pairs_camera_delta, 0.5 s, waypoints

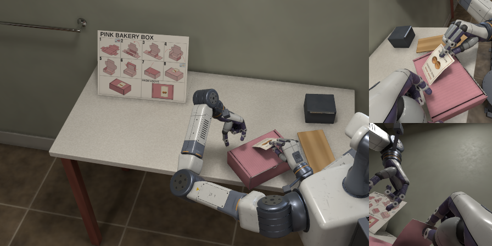R 333 81 1845, -51 -28 81, -13 -91 -40, 0, tips 15 41 124, 18 51 126, 6 45 62, -10 43 56, -22 42 51. L 190 65 1847, 8 89 44, -87 28 -40, 34, tips 15 -13 124, 15 -80 125, 6 -43 74, -10 -41 66, -21 -39 60. Camera 1540, -5 -69 -72

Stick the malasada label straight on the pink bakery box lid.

R: position x=+5 y=+24 z=+15 rotation rx=-0.1 ry=+0.0 rz=-0.1 thumb thumb_x=+2 thumb_y=+9 thumb_z=-3 index index_x=+1 index_y=-11 index_z=-4 middle middle_x=+0 middle_y=+0 middle_z=+0 ring ring_x=+0 ring_y=-1 ring_z=+0 little little_x=+1 little_y=-1 little_z=+1 | L: position x=+48 y=+5 z=+14 rotation rx=+0.0 ry=+0.0 rz=-0.1 grip=-1 thumb thumb_x=+0 thumb_y=+0 thumb_z=+0 middle middle_x=+0 middle_y=+0 middle_z=+0 ring ring_x=+0 ring_y=+0 ring_z=+0 little little_x=+0 little_y=+0 little_z=+0
